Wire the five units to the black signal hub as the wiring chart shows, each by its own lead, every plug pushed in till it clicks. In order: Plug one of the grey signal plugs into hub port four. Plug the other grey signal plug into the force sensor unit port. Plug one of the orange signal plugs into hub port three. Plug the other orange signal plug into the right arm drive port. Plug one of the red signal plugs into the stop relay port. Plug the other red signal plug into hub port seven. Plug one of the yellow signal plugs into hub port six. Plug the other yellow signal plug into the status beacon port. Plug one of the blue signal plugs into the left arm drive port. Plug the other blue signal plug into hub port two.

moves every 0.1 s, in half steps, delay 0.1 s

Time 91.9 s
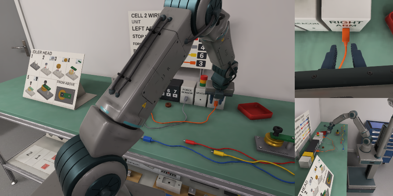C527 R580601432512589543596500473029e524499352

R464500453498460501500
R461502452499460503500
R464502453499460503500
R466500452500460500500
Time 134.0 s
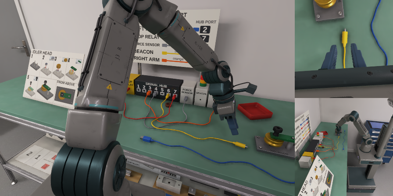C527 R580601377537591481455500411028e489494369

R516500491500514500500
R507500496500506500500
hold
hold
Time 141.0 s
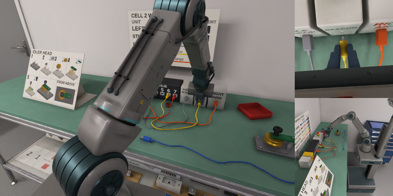C527 R566607443516591539593500462013e519501361

R504500511
R504500511
R504500511
R506502513
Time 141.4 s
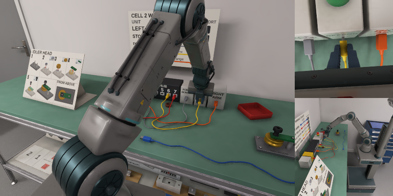C527 R567607445516591539592500462013e519502362

R507502515502500499500
R507502516504500499500
R508502518
R509502522505500496500
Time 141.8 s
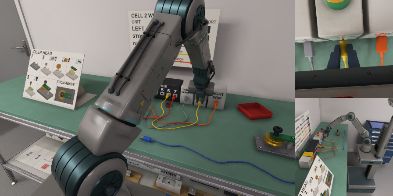C527 R567607446516591539593500462013e520503363

R508502518
hold
hold
R506502511
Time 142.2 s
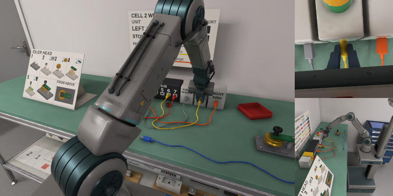C527 R567607447516591539592500462013e520504364

R502502506
R500502500
R499502496
hold
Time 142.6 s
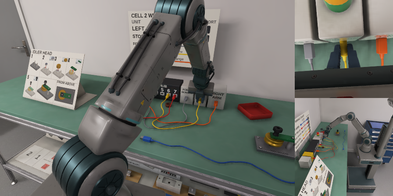C527 R567607447517590540592500462013e519503363

hold
R497502497498500501515
hold
R499500498
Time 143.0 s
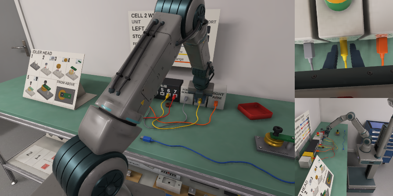C527 R567608447517590540592500462029e519503363

hold
R500498500
R497492499
R496486493
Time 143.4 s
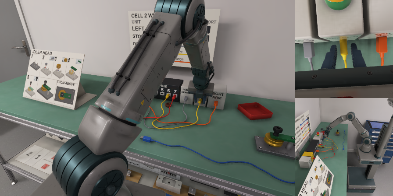C527 R567607446517590540592500462028e519503363

R491476484500496500500
R484472476501492502500
R472472467501484502500
R459482459500474500500
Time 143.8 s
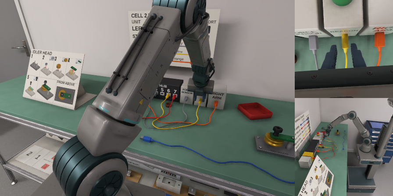C527 R565602443515590541594500466028e518499359

R450492455500466500500
R445498453500462500500
R444500451500462500500
R442500450499460503500
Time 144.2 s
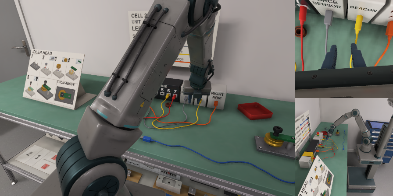C527 R554601433505590544599500489028e520494347

R442502450499460503500
R443502449499460503500
R443500449500460500500
R443500449500462500500
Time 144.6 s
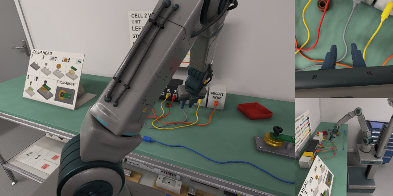C527 R542601423492590543598500517028e523491336

R443500449499462503500
R443500449499460503500
R443500447501460502500
R443502447500460500500
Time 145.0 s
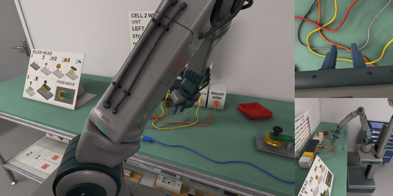C527 R531600412480590540590500544028e525490326

R443502447498460501500e509502461
R443500449498460501500e509502463
R445500446501462502500e505500465
R443500447501462502500
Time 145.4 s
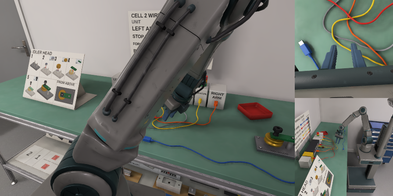C527 R519600401470590532574500568028e526490318

R443500447499460503500
R445500446498460501500
R450500451500464500500
R454500456500468500500
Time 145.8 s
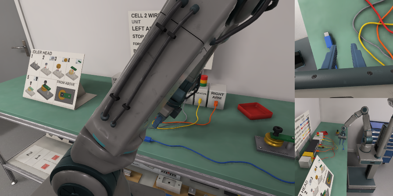C527 R507600390462590523552500585028e526489313

R467500469499476503500
R479500480499484503500
R491500490
hold
